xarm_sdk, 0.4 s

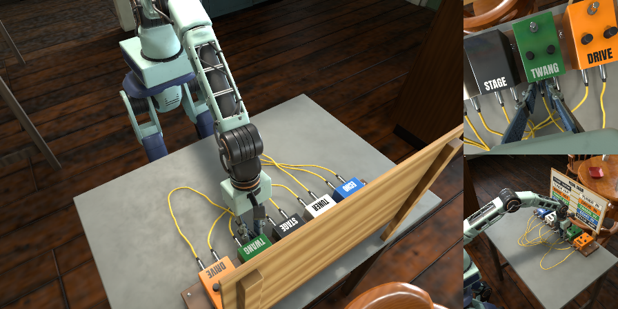R 712 -105 59, 17 0 -99, -2 -100 0, 26. Base. Camera 1004 -338 769, -56 35 -75, 55 83 -2
arm.set_servo_cartesian([712.0, -104.9, 59.2, -180.0, -9.5, -1.3])
arm.set_gripper_position(160)
base.move(0.0, 0.0, 0.0)

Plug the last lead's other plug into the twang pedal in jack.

arm.set_servo_cartesian([691.5, -104.7, 113.3, -180.0, -9.6, -1.3])
arm.set_gripper_position(407)
